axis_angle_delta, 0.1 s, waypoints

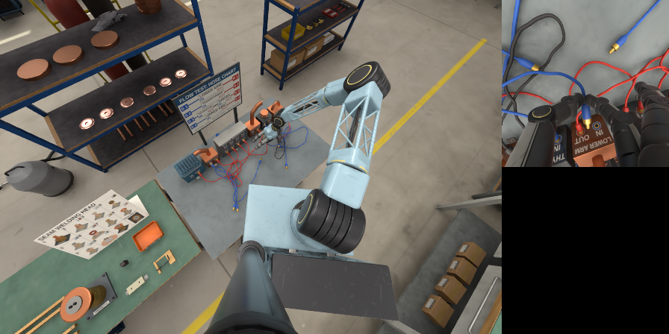R 665 151 97, -1 23 -97, -48 85 21, 0, tips 0 -14 176, 30 94 176, 0 7 178, -30 94 176. Base. Head 5 68. Camera -3 208 1181, 38 4 -92, 9 -100 0

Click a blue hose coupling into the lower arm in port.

position: 3.8 4.4 -4.0; rotation: 0.10 0.00 1.00 13.2; thumb: 0.0 2.3 -1.2; index: 0.0 0.0 -0.1; middle: 0.0 -3.3 -1.9; ring: 0.0 0.1 0.0
base: 0.0 0.0 0.1
head: -0.1 -0.1
